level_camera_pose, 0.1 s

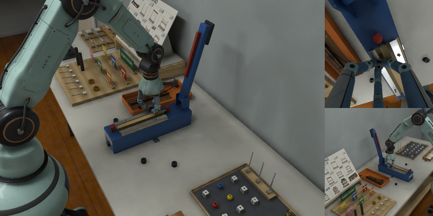R -41 763 965, 0 100 0, -46 0 -89, 13, tips 0 -14 145, 11 9 145, -14 5 146. Base. Camera 863, 0 62 78, 100 0 0
R490691491500600500454500411013t500500500i500500500m500500500 B500500500

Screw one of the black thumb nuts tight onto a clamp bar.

R490691491500600500441500419000t500504498i495496497m507498497
